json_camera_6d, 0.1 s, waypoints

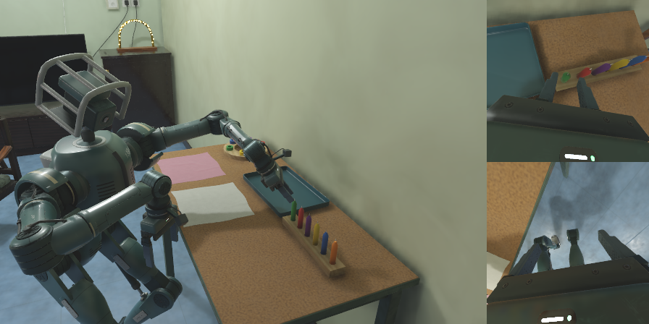R -225 244 1069, -1 90 43, -39 40 -83, 110. L 162 117 1342, 60 73 32, -5 43 -90, 38. Base. Camera 1613, 1 -90 -43
{"right": {"position": [-0.225, 0.244, 1.069], "rotation": [0.922, 0.176, -0.345, -0.387, 0.396, -0.832], "gripper": 0.110}, "left": {"position": [0.162, 0.117, 1.342], "rotation": [0.795, -0.529, -0.297, -0.050, 0.431, -0.901], "gripper": 0.038}, "base": [0.000, 0.000, 0.000]}

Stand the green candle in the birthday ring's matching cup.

{"right": {"position": [-0.225, 0.244, 1.069], "rotation": [0.922, 0.176, -0.345, -0.387, 0.396, -0.833], "gripper": 0.110}, "left": {"position": [0.172, 0.145, 1.355], "rotation": [0.794, -0.528, -0.301, -0.055, 0.431, -0.901], "gripper": 0.038}, "base": [0.000, 0.000, 0.000]}
